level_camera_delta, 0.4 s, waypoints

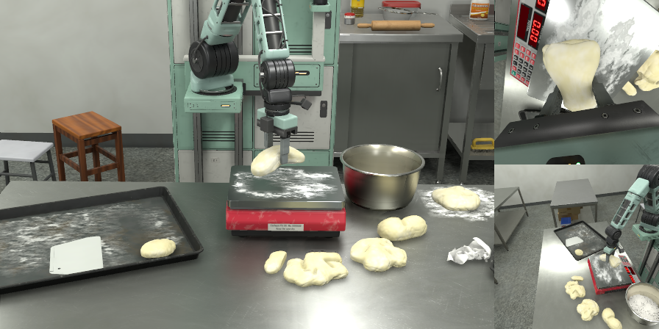R 77 675 1682, 0 100 0, 61 0 -79, 51. Camera 1661, 0 38 92, 100 0 0

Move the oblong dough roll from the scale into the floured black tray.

R427495499499502500499
